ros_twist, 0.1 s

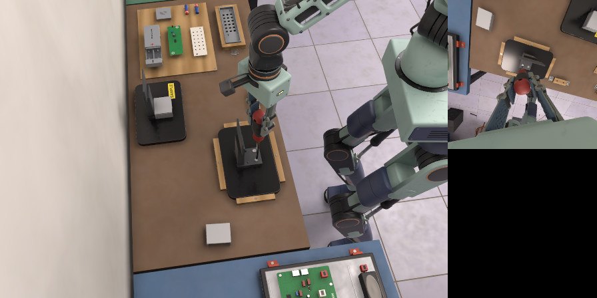R 440 152 1002, 0 -1 -100, 65 -76 0, 31. Base. Camera 497 722 1809, 3 -52 -85, -100 -2 -2

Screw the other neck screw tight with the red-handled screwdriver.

twist: {linear: {x: 0.003, y: -0.005, z: 0.001}, angular: {x: -0.01, y: -0.01, z: 2.15}}
gripper: {position: 0.000}
cmd_vel: {linear: {x: 0.000, y: 0.000}, angular: {z: 0.00}}
